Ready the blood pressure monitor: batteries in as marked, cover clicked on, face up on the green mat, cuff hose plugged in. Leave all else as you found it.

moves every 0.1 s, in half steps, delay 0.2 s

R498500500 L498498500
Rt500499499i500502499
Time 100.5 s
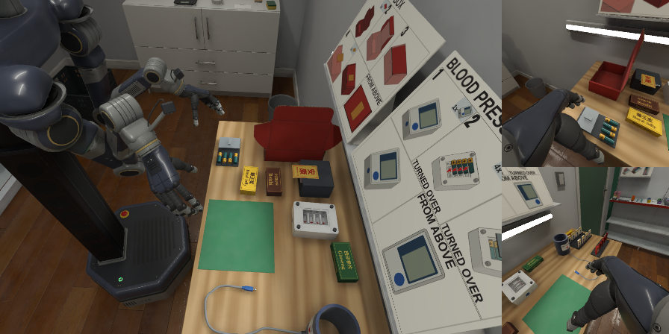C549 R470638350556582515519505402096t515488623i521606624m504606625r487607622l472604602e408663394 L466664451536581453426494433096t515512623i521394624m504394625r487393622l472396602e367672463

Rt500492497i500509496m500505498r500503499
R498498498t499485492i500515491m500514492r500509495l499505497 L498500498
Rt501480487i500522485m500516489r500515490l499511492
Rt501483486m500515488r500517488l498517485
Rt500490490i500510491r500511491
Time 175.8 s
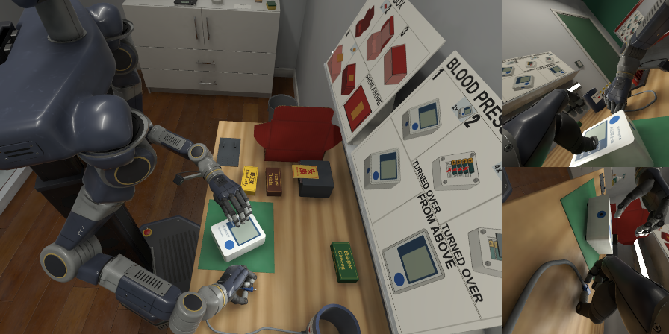C549 R505705310564576493515496599007t517531606i518562608m506543574r490540566l478539560e402655314 L493681352540570441460571558054t515488624i521419626m504418625r488418622l473416609e401672440

Rt500503500i500495500
Rt500499500i500499500
Rt501504498i501494497m500500499r500500499l501500499
Rt502511494i502489493m500500497r500500497l501500497
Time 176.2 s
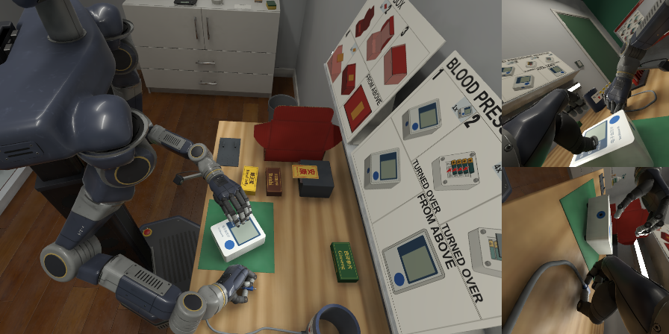C549 R505705311564576493515496599003t517533606i518559608m506543574r490540566l478539560e402655314 L493681352540570441460571558054t515488624i521419626m504418625r488418622l473416609e401672440

Rt502516492i503485491
R498498498t502515492m500500497r500500497l501500497
R496492501500498500500t502516492i503484491m500500497r500500497l501500498
R484476502500490500500m500500497l500500498
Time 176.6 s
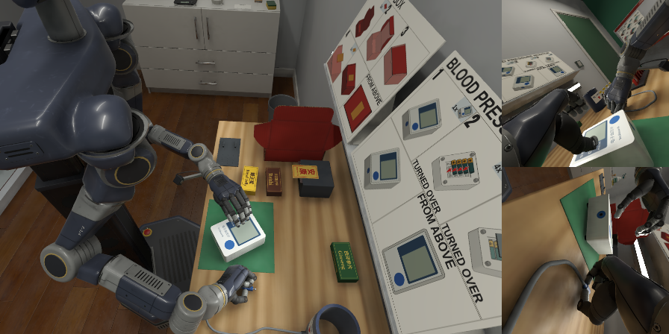C549 R505706311564576493515496599002t517534605i518558607m506543572r490540564l479539558e402655314 L493681352540570441460571558054t515488624i521419626m504418625r488418622l473416609e401672440

R466464505498480502500t502512494i502487493m500500497r500500497l500500498
R443468508499466504500t501507496i500492495m500500497l500500498e482466462
R427478513501454506500m500500497r500501497l500501498
R427486525501454508500t501510495i502490494m500500497l500501498
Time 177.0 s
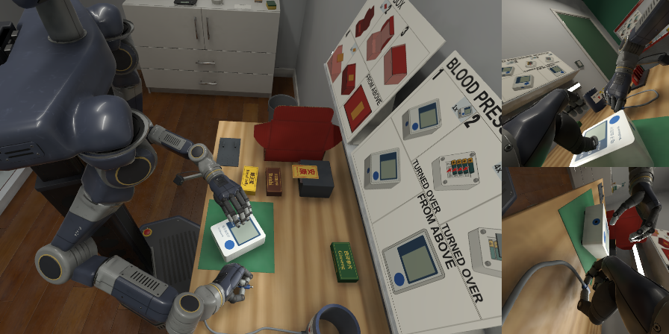C549 R502701311564577498507497600001t517534606i519558608m506544568r490540560l479539555e400653312 L493681352540571441460571558054t515488624i521419626m504418625r488418622l473416609e401672440

R434490536499458506500t502512494i503489493r500501498
R446492548499466504500t502513493i503487492m500501498r500501498l500501499
R456496557499474504500t502514492i502486491l500501499
R462500562499478504500t502513493m500501499r499501499
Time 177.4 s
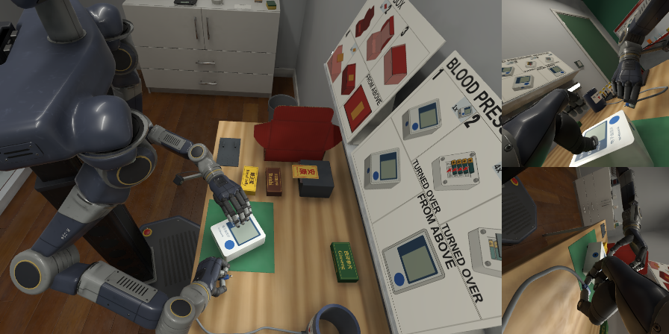C549 R486698317557580518474497596001t517534606i520557608m506544564r490541557l478540552e396645304 L493681352540571441460571558054t515488624i521419626m504418625r488418622l473416609e401672440

R469500563501482504500t502509495i502491494m500501499r499501499l500501499
R474500558501486504500t501507497i501493496r500502499e492490499
R479500548500488502500e493490497
R488500528r500501500
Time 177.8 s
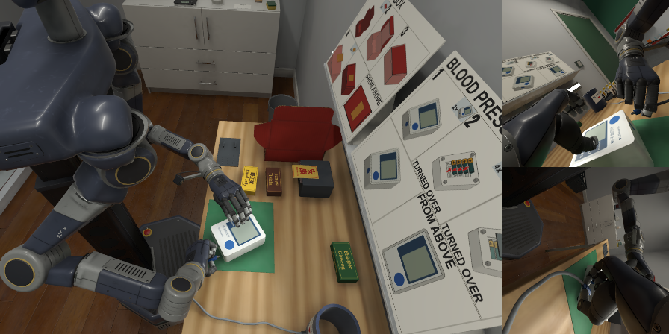C549 R478697330551581527458497591002t517534606i518557608m506545563r490542556l478542551e393643305 L493681352540570441460571558054t515488624i521419626m504418625r488418622l473416609e401672440

Rt501507496
hold
hold
hold
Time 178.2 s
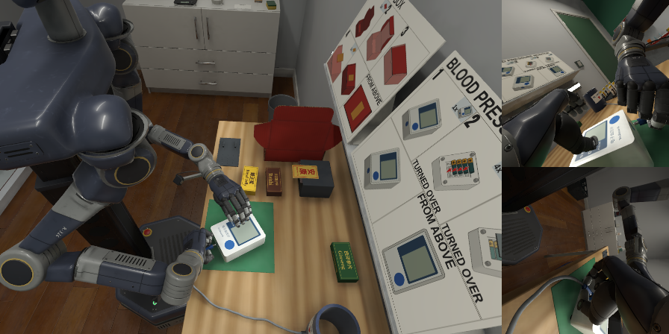C549 R475698337549582530453496588002t517534606i518557608m506545562r490543556l478542551e392642305 L493681352540571441460571558054t515488624i521419626m504418625r488418622l473416609e401671440

hold
hold
hold
hold
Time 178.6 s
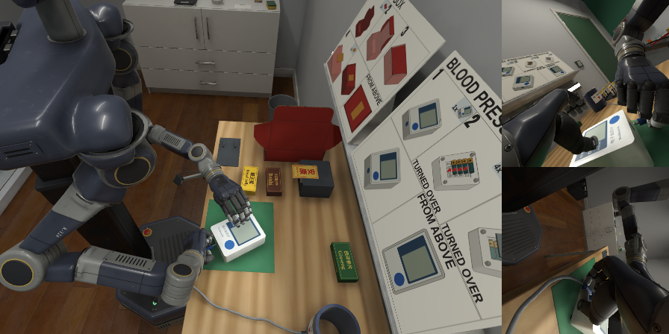C549 R475698337549582530453496588002t517534606i518557608m506545562r490543556l478542551e392642305 L493681352540571441460571558054t515488624i521419626m504418625r488418622l473416609e401671440

hold
hold
hold
hold
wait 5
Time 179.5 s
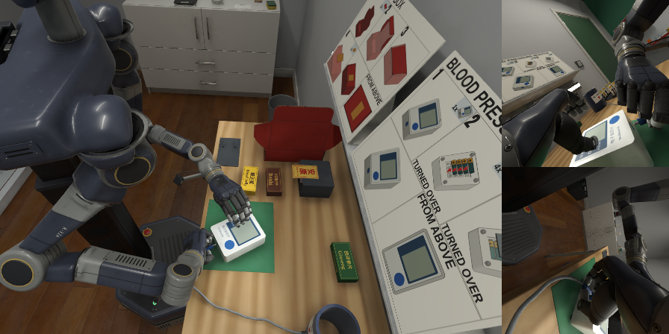C549 R475698337549582530453496588002t517534606i518557608m506545562r490543556l478542551e392642305 L493681352540571441460571558054t515488624i521419626m504418625r488418622l473416609e401671440

hold
hold
hold
hold
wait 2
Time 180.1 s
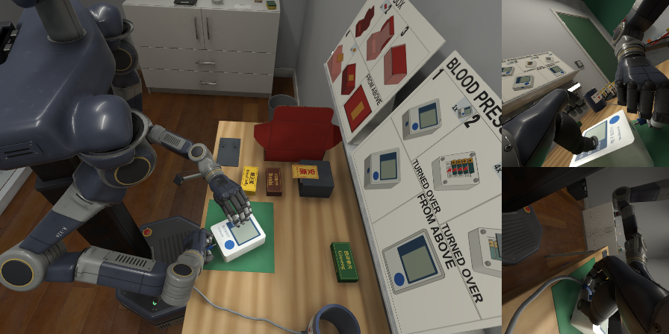C549 R475698337549582530453496588002t517534606i518557608m506545562r490543556l478542551e392642305 L493681352540571441460571558054t515488624i521419626m504418625r488418622l473416609e401671440

hold
hold
hold
hold
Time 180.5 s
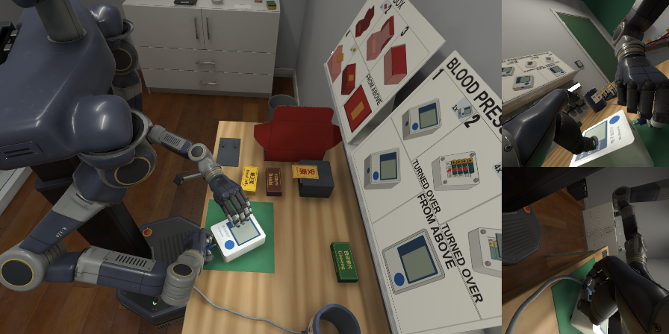C549 R475698337549582530453496588002t517535606i518557608m506545562r490543556l478542551e392642305 L493681352540571441460571558054t515488624i521419626m504418625r488418622l473416609e401671440

hold
hold
hold
hold
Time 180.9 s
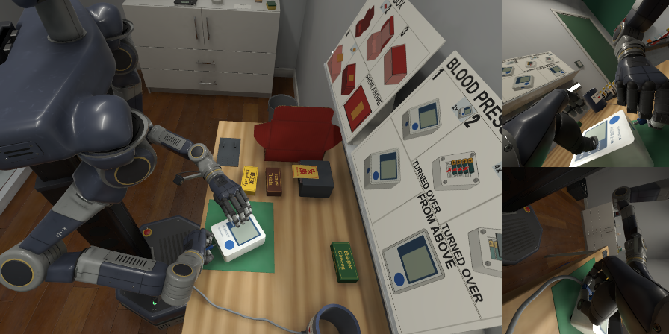C549 R475698337549582530453496588002t517535606i518557608m506545562r490543556l478542551e392642305 L493681352540571441460571558054t515488624i521419626m504418625r488418622l473416609e401671440

hold
hold
hold
hold
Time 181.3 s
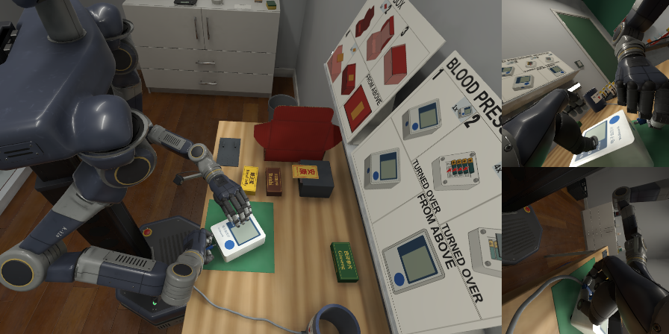C549 R475698337549582530453496588002t517535606i518557608m506545562r490543556l478542551e392642305 L493681352540571441460571558054t515488624i521419626m504418625r488418622l473416609e401671440

hold
hold
hold
Rt501506497i502492495
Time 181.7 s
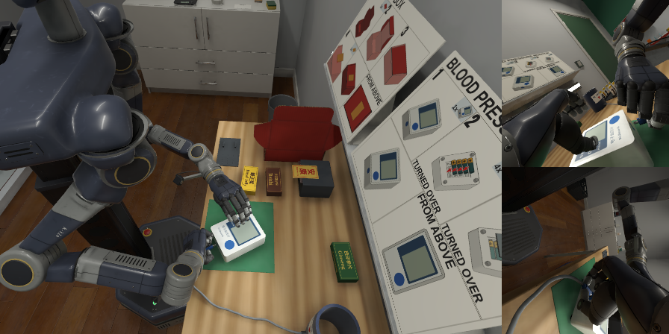C549 R475698337549582530453496588002t517535606i518557608m506545562r490543556l478542551e392642305 L493681352540571441460571558054t515488624i521419626m504418625r488418622l473416609e401671440

hold
hold
hold
hold
hold
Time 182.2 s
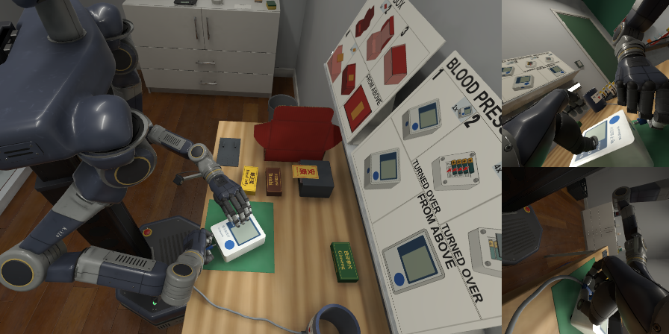C549 R475698337549582530453496588002t517535605i519557608m506545562r490543556l478542551e392642305 L493681352540571441460571558054t515488624i521419626m504418625r488418622l473416609e401671440

hold
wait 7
R498500502493500509500
R501500504490500516500
R503498506494500511500
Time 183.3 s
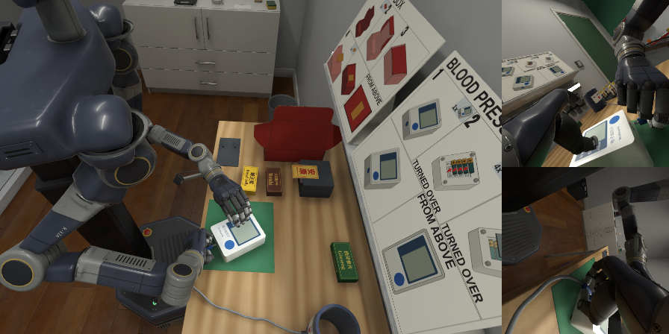C549 R475698337549582530453496588002t517535605i519557608m506545562r490543556l478542551e392642305 L493681352540571441460571558054t515488624i521419626m504418625r488418622l473416609e401671440

R505498505
hold
R503500504500500500500
R503498504
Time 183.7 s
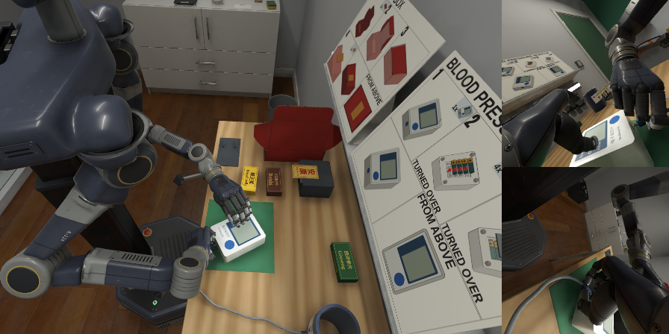C549 R475698338542587526453496588002t517535605i519557608m506545562r490543556l478542551e395643302 L493681352540571441460571558054t515488624i521419626m504418625r488418622l473416609e401671440

R503498504
hold
hold
hold
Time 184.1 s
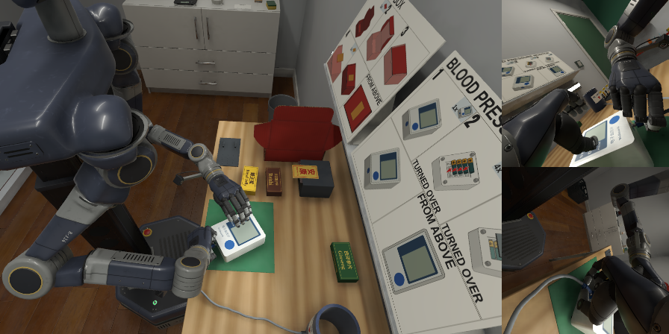C549 R476698338542587526453496588002t518535605i519557608m506545562r490543556l478542551e396644302 L493681352540571441460571558054t515488624i521419626m504418625r488418622l473416609e401671440

hold
hold
hold
hold
